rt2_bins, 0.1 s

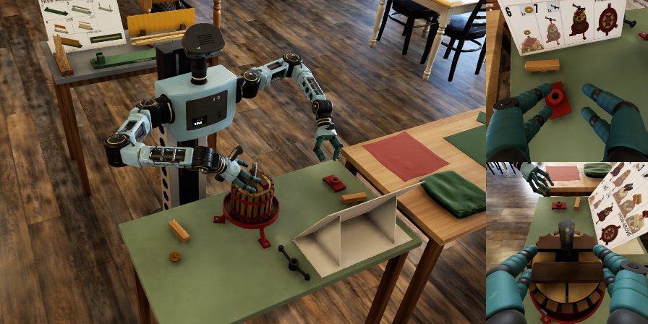R 520 -75 992, 10 79 -61, 99 -13 0, 74, tips 19 -47 132, 19 43 133, -19 57 131, -19 -55 131. L 479 380 870, 70 -32 -64, -42 -91 0, 39, tips 19 28 131, 19 -28 131, -19 -29 131, -19 29 131. Base. Camera 1509 -847 2046, -63 47 -62, 57 82 5

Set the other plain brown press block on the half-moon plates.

0 128 128 126 128 128 128 87 128 128 128 128 128 128 128 128 128 128 128 128 128 128 128 128 128 128 166 128 128 128 128 128 128 128 128 128 128 128 128 128 128 128
